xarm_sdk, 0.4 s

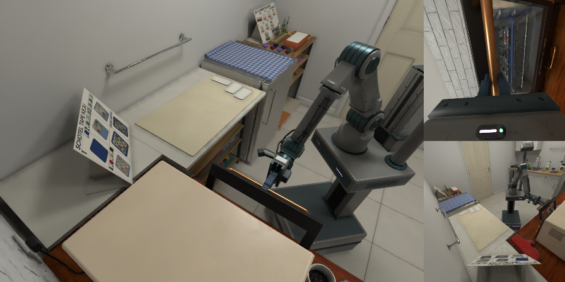R 627 300 233, 72 69 -11, -8 -8 -99, 16. Base. Camera 888 704 872, -15 -71 -69, -98 17 3
arm.set_servo_cartesian([626.9, 300.0, 233.2, -96.3, -0.1, -46.0])
arm.set_gripper_position(122)
base.move(0.0, 0.0, 0.0)

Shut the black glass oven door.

arm.set_servo_cartesian([668.2, 340.8, 262.6, -95.8, -0.4, -45.8])
arm.set_gripper_position(89)
base.move(-0.1, 0.0, 0.0)
